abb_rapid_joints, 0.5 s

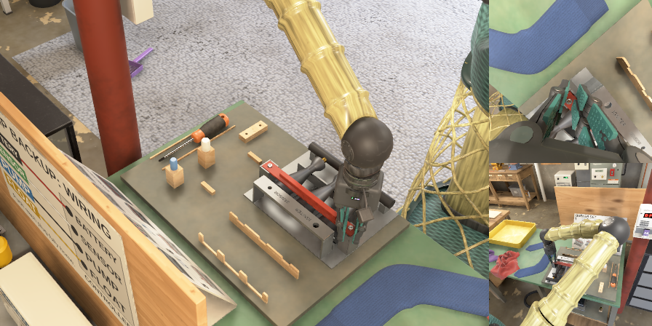R joints 119 42 50 113 103 64 43, 686 -185 98, -1 0 -100, 31 -95 0, 16. Torso joints 612. Camera 1481 72 1108, -59 -37 -72, -54 84 1
MoveAbsJ [118.7,42.1,50.0,113.4,103.2,64.4,42.9], vmax, fine, tool0;
g_MoveTo 16.5;
Set_torso [611.7];

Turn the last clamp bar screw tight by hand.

MoveAbsJ [115.5,43.6,54.4,114.4,100.5,67.6,-14.6], vmax, fine, tool0;
g_MoveTo 16.6;
